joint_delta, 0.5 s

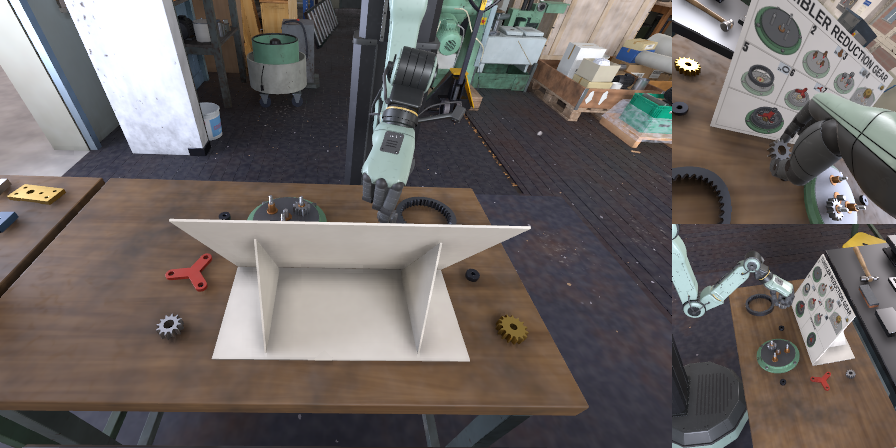R joints 0 0 134 -10 -97 12, 513 -15 105, 0 1 -100, 96 -28 0, 19, tips 19 29 148, 20 81 150, 8 54 76, -14 52 68. Torso joints 670. Base. Camera 1006 -88 511, -74 -5 -68, -9 99 4

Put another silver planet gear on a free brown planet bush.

R696520476590516386484t501515496i502486497m500499501r500500500 B500500500
